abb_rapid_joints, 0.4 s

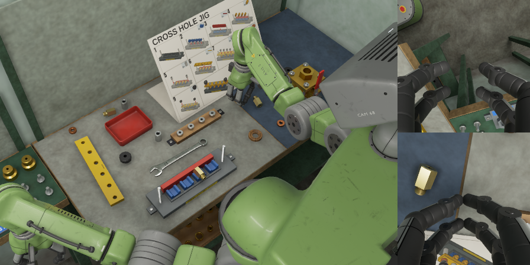R joints 9 35 13 54 135 127 24, 625 -285 45, 0 0 -100, -20 98 0, 0, tips 18 -7 147, 18 7 147, -18 6 148, -18 -7 148. L joints 36 7 64 40 122 145 -28, 476 487 134, 0 0 -100, 40 92 0, 35, tips 18 26 147, 18 -25 146, -18 -26 146, -18 25 146. Torso joints 770. Base. Camera -101 474 1210, 48 -38 -79, -62 -79 1
T_ROB_R: MoveAbsJ [9.4,34.6,12.7,54.3,135.3,126.8,24.2], vmax, fine, tool0;
T_ROB_R: g_MoveTo 0.0;
T_ROB_R: Set_thumb [18.1,-7.4,147.0];
T_ROB_R: Set_index [18.4,6.5,146.8];
T_ROB_R: Set_middle [-18.4,6.4,147.8];
T_ROB_R: Set_ring [-18.4,-7.0,147.9];
T_ROB_L: MoveAbsJ [36.2,6.9,64.2,40.4,122.1,145.2,-27.5], vmax, fine, tool0;
T_ROB_L: g_MoveTo 35.4;
T_ROB_L: Set_thumb [18.2,26.0,146.6];
T_ROB_L: Set_index [18.4,-25.4,146.3];
T_ROB_L: Set_middle [-18.4,-25.5,146.3];
T_ROB_L: Set_ring [-18.4,24.7,146.1];
Set_torso [770.3];
Set_base [0.0,0.0,0.0];

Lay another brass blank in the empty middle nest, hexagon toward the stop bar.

T_ROB_R: MoveAbsJ [11.9,37.5,10.9,52.6,135.8,125.9,31.9], vmax, fine, tool0;
T_ROB_R: g_MoveTo 10.6;
T_ROB_R: Set_thumb [18.1,-16.6,146.8];
T_ROB_R: Set_index [18.4,16.1,146.6];
T_ROB_R: Set_middle [-18.4,15.1,146.7];
T_ROB_R: Set_ring [-18.4,-14.9,146.7];
T_ROB_L: MoveAbsJ [36.2,6.8,64.3,40.5,122.1,145.2,-27.5], vmax, fine, tool0;
T_ROB_L: g_MoveTo 35.1;
T_ROB_L: Set_thumb [18.2,26.1,146.6];
T_ROB_L: Set_index [18.4,-26.0,146.3];
T_ROB_L: Set_middle [-18.4,-25.3,146.3];
T_ROB_L: Set_ring [-18.4,25.0,146.2];
Set_base [0.1,0.1,0.0];
